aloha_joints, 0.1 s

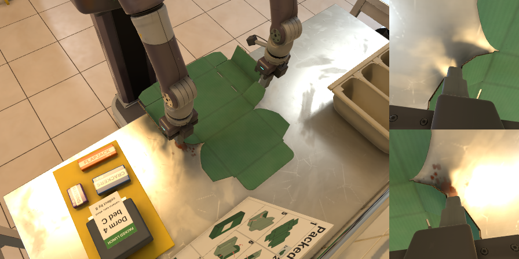R joints -3 65 3 80 -3 31 5, 535 -172 54, 0 -3 -100, 2 -100 3, 0. L joints -1 62 9 78 -2 31 4, 532 183 54, 0 2 -100, 1 -100 -2, 0. Torso joints 837. Base. Camera 839 -371 776, -36 31 -88, 60 80 4
[-0.023, 1.088, 0.152, 1.362, -0.043, 0.541, 0.071, 0.00, -0.051, 1.136, 0.061, 1.404, -0.060, 0.537, 0.085, 0.00, 0.837, 0.000, 0.000, 0.000]

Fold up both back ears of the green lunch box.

[0.008, 1.134, 0.157, 1.330, -0.024, 0.522, 0.021, 0.00, -0.020, 1.181, 0.068, 1.373, -0.038, 0.514, 0.036, 0.00, 0.836, 0.000, 0.000, 0.000]
